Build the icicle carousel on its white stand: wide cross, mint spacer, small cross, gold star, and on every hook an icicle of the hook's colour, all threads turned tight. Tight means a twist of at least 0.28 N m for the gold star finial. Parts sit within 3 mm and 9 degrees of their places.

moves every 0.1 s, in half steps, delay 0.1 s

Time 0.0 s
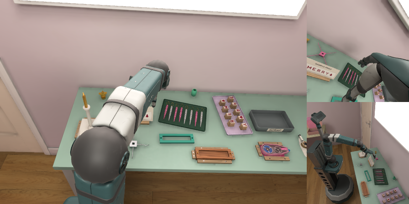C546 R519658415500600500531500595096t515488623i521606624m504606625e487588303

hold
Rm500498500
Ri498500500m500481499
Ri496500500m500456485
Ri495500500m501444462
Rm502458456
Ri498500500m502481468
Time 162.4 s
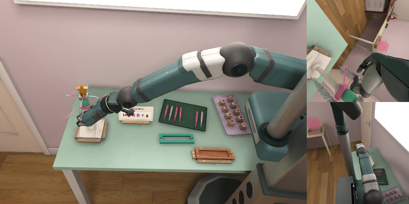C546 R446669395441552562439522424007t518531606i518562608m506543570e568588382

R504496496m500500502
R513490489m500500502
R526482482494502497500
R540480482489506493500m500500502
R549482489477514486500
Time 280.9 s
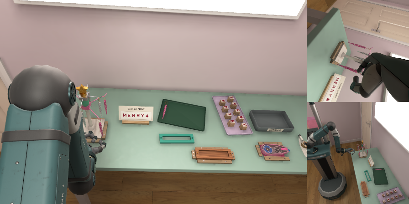C546 R469681375548545575418492557006t518532607i518563608m507543574e468568320

B552501511
B545501510
B538500508
B530500506
B521500505
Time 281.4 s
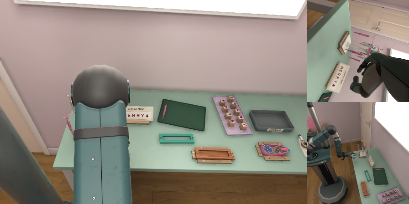C546 R488681377545545577416492554006t518532607i518563608m507543574e489568322

B512500504
B505500501
B504500502
B509500505
B516500509
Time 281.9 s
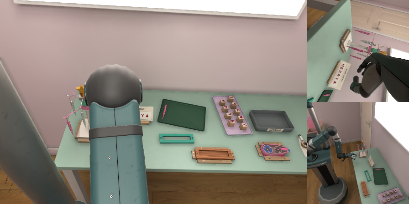C546 R490681378544545577416492553006t518532607i518563608m507543574e493568322

B523500512
B528501515
B533501518
B538501520
R500500500 B544501522
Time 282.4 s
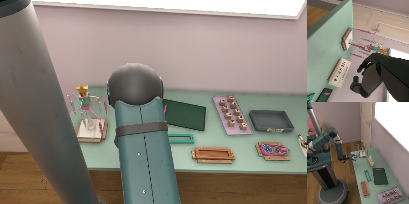C546 R498681380540545580412492548006t518532607i518563608m507543574e504568325

B548501525
B552501527
B556502530
B560502533
R500500500 B564502534
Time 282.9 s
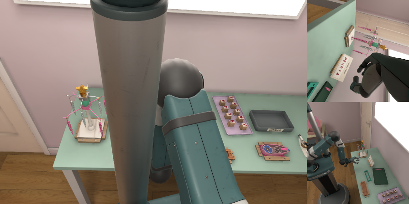C546 R512681385531545584408492538006t518532607i518563608m507543574e524568331

B567502534
B569503536
B571503538
B571503537
B573503537
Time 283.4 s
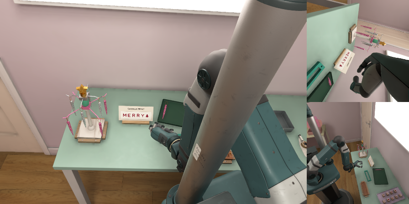C546 R529681394518545587403492524006t518532607i518563608m507543574e549568342

B574503538
B573503538
B573503538
B572503538
B571503537
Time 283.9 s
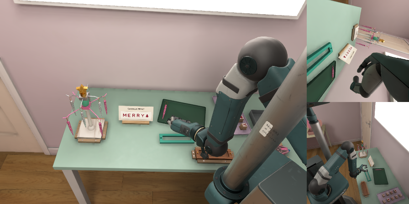C546 R546681406505545589401492510006t518532607i518563608m507543574e573568357

B568503535
B566502534
B564502533
B560502532
B556502530
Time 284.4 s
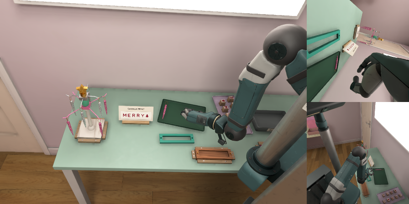C546 R560681418493545589400492496006t518532607i518563608m507543574e593568374

B552502527
B549502525
B544501522
B539501518
R500500498 B533501516
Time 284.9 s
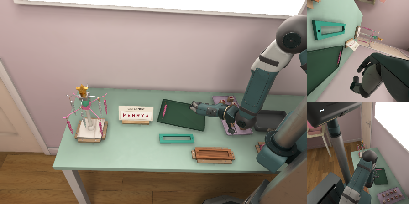C546 R568681429485545588401492487006t518532607i518563608m507543574e605568388

B528501514
B522501510
B516500506
B510500503
B505500503
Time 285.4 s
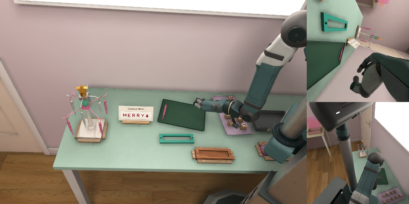C546 R572681434482545587402492483006t518532607i518563608m507543574e611568394

hold
hold
hold
hold
hold
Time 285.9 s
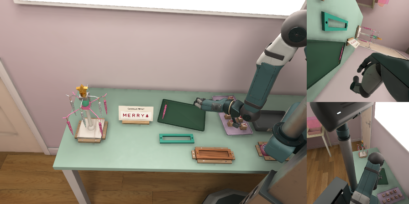C546 R572681433481545587402492483006t518532607i518563608m507543574e611568394

hold
R483506508492502501500
R464514519484504504500
R447520527473508506500
R435526532467510507500
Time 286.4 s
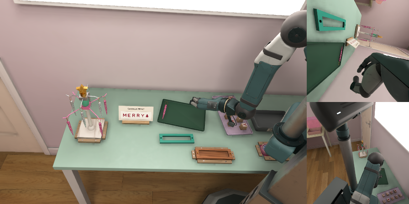C546 R565685437483555582402488487006t518532607i518563608m507543574e610568394

R428528536465512507500
R424528535465512507500
R424526537465514507500
R426524535465516507500
R427524533467516507500
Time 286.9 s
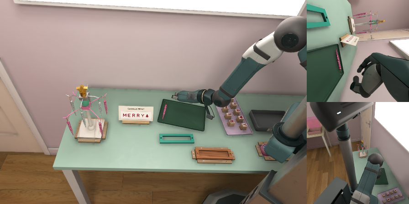C546 R546693447488577562402480506006t518532607i518563608m507543574e607574395

R429528532469516507500
R444544523476512504500
R463558513484508502500
R482554504
R494540499498502502500
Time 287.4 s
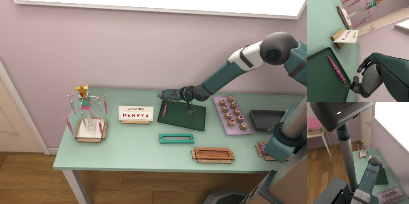C546 R533706452491588547404480519006t518532607i518563608m507543574e603589397

R500522498
hold
hold
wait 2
R502512500
R506524503
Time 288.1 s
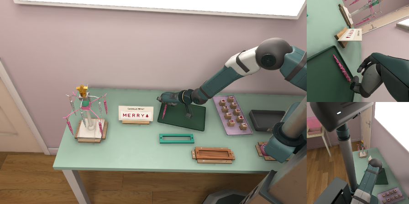C546 R533709452491588547404479520006t518532607i518563608m507543574e603592398

R504526502
R502522502
R502520500
R500516500
R500510498
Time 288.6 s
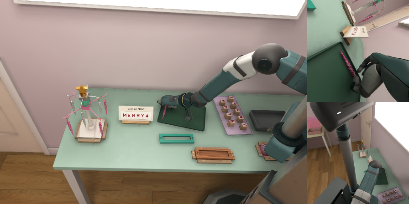C546 R534715453491588547404479520006t518532607i518563608m507543574e602597399

R500504498
hold
hold
hold
R500500500
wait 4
R500502500
hold
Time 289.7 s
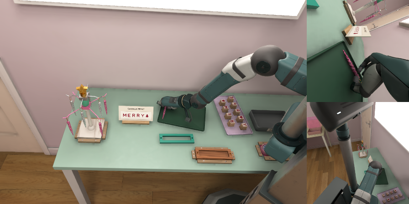C546 R533716452491588547404479520006t518532607i518563608m507543574e602598399

hold
Rt500505500i501495500
hold
Rt500504500i501494500
Ri500494500
Rt500498499i500498498
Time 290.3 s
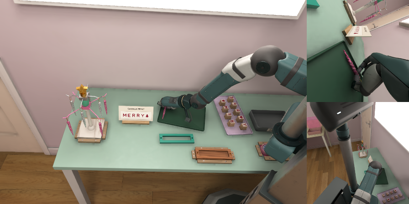C546 R533717452491588547404479520000t517535607i518558609m507543574e602598399

R502500500t500500498i500498497m500500497
hold
Rt501504498i501497499m500500497
Rt501503499m500500497
Rm500500497
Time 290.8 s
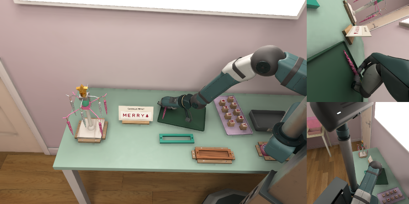C546 R534716452491588547404479520001t518535606i519557608m507543570e602598399

Ri500497499m500500497
R500500500498500500500
R506498499496500496500
R512496499493500489500
R518496498490500483500
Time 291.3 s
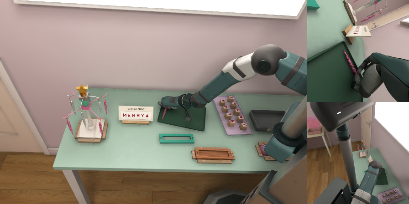C546 R535716452494589545404484521000t518535606i519556608m507543567e602597399

R522500496488500479500
R520500498488500481500
R516500499491500485500
R508500499495500491500
hold
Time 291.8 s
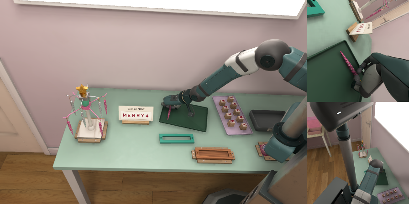C546 R540716451507593537402499521000t518535606i519556608m507543567e603593399

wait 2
Rt500501500i500499500
Rt499500500i500499500
Rt500498500i500502500
Rt500496500i499504500
hold
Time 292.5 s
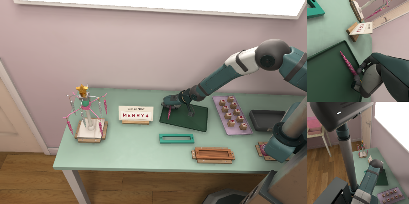C546 R540716451508593536402500521001t518534606i519557608m507543567e603593399

Rt500499500i499504500m500500502
Rm500500505
Rm500500506
Rt500500501
hold
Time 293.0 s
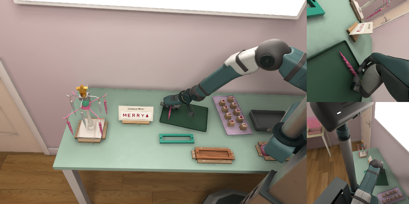C546 R540716451507593536402500521005t518532606i518562608m507543572e603593399

R502502500m499500501
R502506498
R500508498
R500504498
hold
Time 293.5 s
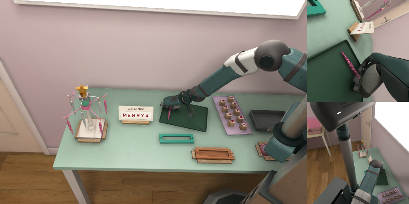C546 R540717451507593536402500521006t518532607i518562608m506543574e603594399

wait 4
R500502500
hold
hold
Rt500505500i501495500
hold
hold
Rt500498500i499500500
Rt500500498i500498498m500501499
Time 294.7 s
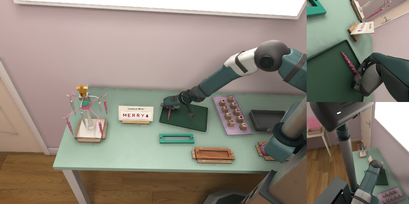C546 R540717451507593536402500521001t517535607i519559608m506543574e603594399

Rt500501498i500497498m501500497
Rt501503498
Rm500500497
Ri500498500m500500497
Rt500501500i500499500m500500497
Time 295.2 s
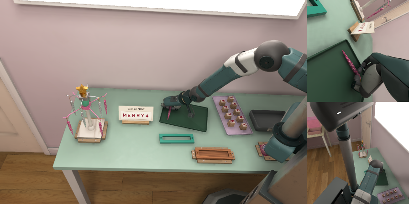C546 R540718451507593536402500521001t518535605i518558607m506543570e603594399

Rm500501498
R500498500
R500486500i500498500
R502472500
R502456498
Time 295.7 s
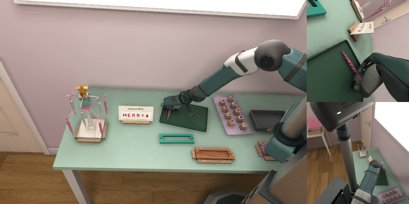C546 R540716451507593536402500521001t518535606i518558608m506544567e604591399

R507442495502498498500
R515422487506492497500
R528408479509488495500
R541404472513484493500
R547406470515482491500
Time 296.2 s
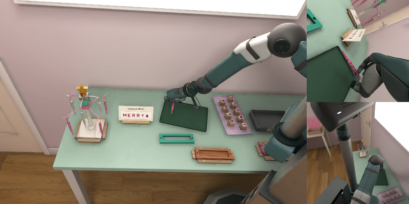C546 R544696448507591542401501514001t518535606i518558608m506544567e609570394

R549406470515482491500t500502500i501497499
R549406470515482489500t500503499
R551404473517480490500i501497498m500500499
R551404475517482490500t500504498i500496498m500500498
R551406475515482489500
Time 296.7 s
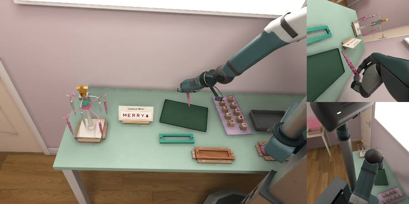C546 R557670440505582557400508497001t518535606i519557608m506544567e623546383

R548406476515482489500t500504499m500500498
R546408476517482492500
R544412478515484491500
R536430485511488493500
R525452490509492495500
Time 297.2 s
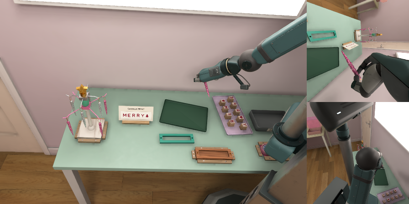C546 R569645433502573569403517484001t518535606i518557608m507544565e641531370

R512476497504496496500t500503499
R504492500t500502499i500498498m500500501
Rm500500502
hold
Rm500500502 B500500499
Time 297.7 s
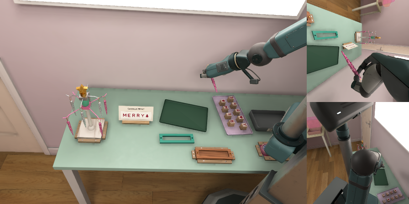C546 R572641433501571570404520481001t517535606i518558608m507544566e644529368

B497500498
B492500495
B487500492
B481500488
B476500485
